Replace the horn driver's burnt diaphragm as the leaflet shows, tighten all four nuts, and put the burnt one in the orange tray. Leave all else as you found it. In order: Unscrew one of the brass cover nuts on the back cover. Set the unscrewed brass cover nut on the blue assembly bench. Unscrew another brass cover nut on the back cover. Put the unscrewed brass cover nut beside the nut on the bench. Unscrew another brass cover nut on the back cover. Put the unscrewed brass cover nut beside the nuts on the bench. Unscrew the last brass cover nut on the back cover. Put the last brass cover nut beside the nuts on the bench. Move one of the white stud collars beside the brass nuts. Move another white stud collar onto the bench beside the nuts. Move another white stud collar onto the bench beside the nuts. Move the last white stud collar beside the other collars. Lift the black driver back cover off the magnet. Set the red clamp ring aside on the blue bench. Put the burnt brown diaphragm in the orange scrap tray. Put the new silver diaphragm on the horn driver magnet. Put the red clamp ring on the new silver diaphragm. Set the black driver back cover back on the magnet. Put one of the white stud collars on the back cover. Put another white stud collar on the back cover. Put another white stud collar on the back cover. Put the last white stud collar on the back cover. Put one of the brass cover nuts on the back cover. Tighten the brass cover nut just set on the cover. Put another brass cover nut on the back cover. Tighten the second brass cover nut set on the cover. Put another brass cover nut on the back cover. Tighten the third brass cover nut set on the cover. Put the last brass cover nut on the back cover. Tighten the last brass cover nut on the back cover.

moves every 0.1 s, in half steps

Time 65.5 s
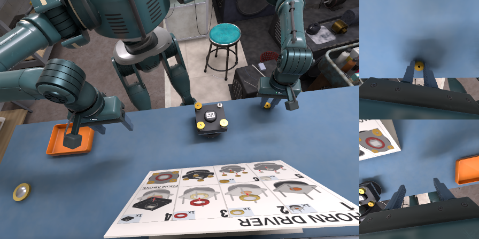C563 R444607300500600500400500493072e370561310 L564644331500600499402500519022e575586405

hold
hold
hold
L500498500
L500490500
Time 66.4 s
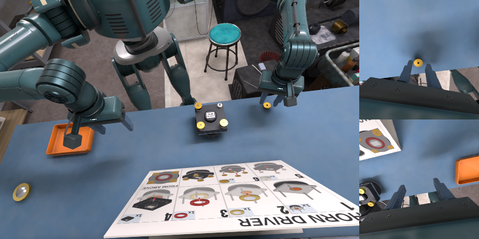C563 R444607299500600500400500493072e370561310 L563637330500600499407500538033e575584405

L462436485500598500500
L443440477500606500500e491472466
L426450470500608500500
L415466466500604500500
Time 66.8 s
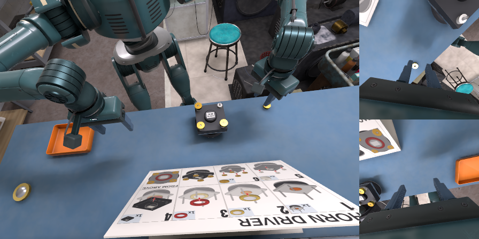C563 R444607300500600500400500493072e370561310 L552625326500600499459501591033e573579398

L410478462500606500500
L407486462500608500500
L406492460500606500500
L405498462500606500500e458492439
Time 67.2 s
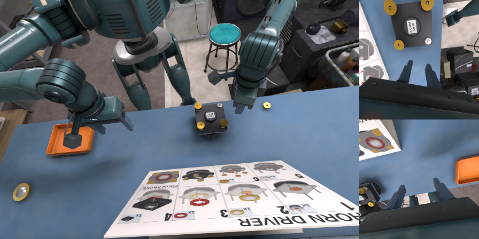C563 R444607300500600500400500493072e370561310 L531621318500600499537501593033e565578384

L409500463500606500500e455490441
L414500464500606500500e451492442
L422502468500606500500
L435502473498606501500
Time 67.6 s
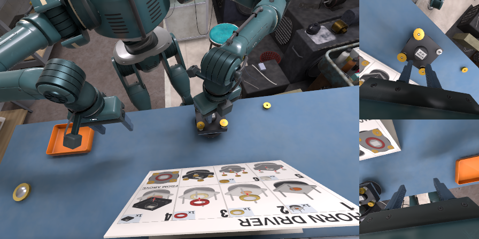C563 R444607299500600500400500493072e370561310 L513621310500600500592500538033e555576371

L448502480498602501500
L465502485498584501500
L477502490500564500500
L488502494500536500500
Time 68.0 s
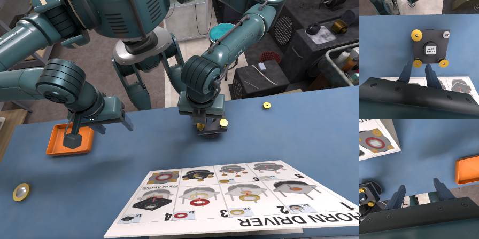C563 R444607300500600500400500493072e370561310 L504622307500600500597500476033e549577366

L496500498500516500500
L497500500
hold
L500500500
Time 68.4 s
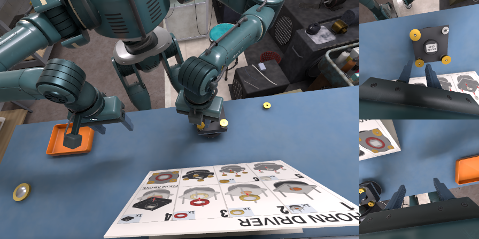C563 R444607299500600500400500493072e370561310 L503622307500600500595500469033e548577366

hold
hold
L500504500
L500516500
L502526499497500500500
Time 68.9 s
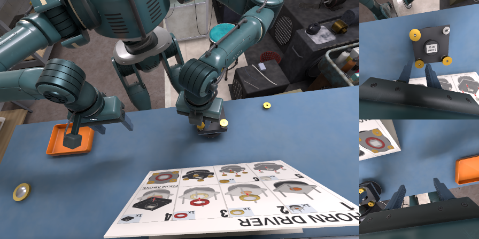C563 R444607300500600500400500493072e370561310 L503624307500600499595500469033e548578366

L502522499
L503512500
L500506500
hold
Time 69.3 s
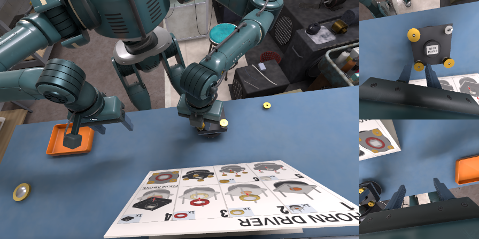C563 R444607300500600500400500493072e370561310 L504626307500600498595500469033e549579367

hold
hold
L500500500500500500482
hold
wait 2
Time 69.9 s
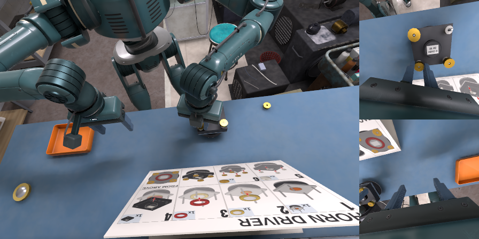C563 R444607299500600500400500493072e370561310 L503627307500600498595500469022e549580367

hold
L500500500500500500492
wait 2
L500498500500454500500e499496498
L500498500500406500500
L500498500500388500500e500496500
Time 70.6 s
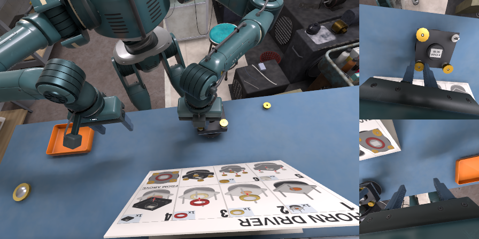C563 R444607299500600500400500493072e370561310 L503627307500600499600500502022e548579366

L500498500500386500500
L500498500498388501500
L500498500498388501500
L500498500498386501500
